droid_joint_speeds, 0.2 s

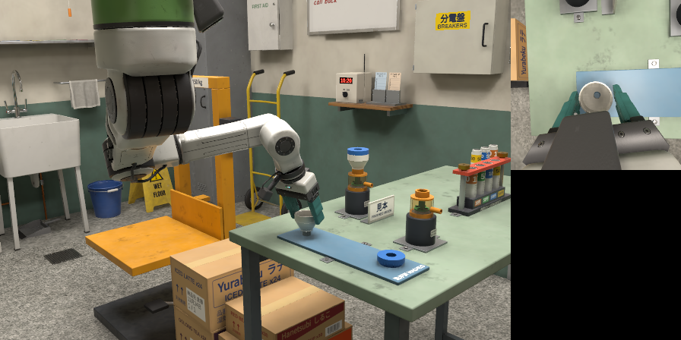R joints -90 66 88 105 -53 -76 -33, 773 275 921, 41 15 -90, 35 -94 0, 62. Torso joints 459. Camera 126 -744 1326, 44 87 -23, 89 -45 -3

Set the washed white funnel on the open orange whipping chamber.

[0.00, 0.00, 0.00, 0.00, -0.01, 0.00, 0.00, 0.44, 0.000]
